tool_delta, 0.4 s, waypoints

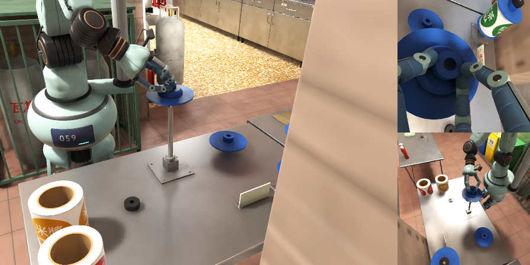R -69 345 848, 79 61 11, 18 -6 -98, 21, tips 0 -44 146, 5 1 147, -6 2 147. Camera 659, 2 51 86, 100 -4 0

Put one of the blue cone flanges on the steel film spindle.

R492499507500500500499t500509499i486493490m514494492
